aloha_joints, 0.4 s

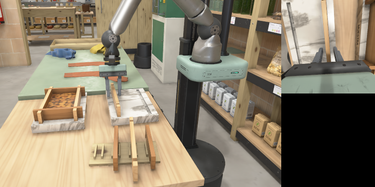R joints 86 43 15 103 7 32 -81, 236 -504 55, 25 0 -97, 0 -100 0, 36. Torso joints 495. Camera 1165 -585 443, -90 19 -39, 20 98 1
[1.500, 0.752, 0.266, 1.789, 0.121, 0.553, -1.416, 0.32, 0.495]

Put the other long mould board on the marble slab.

[1.496, 0.710, 0.268, 1.788, 0.124, 0.593, -1.402, 0.32, 0.495]
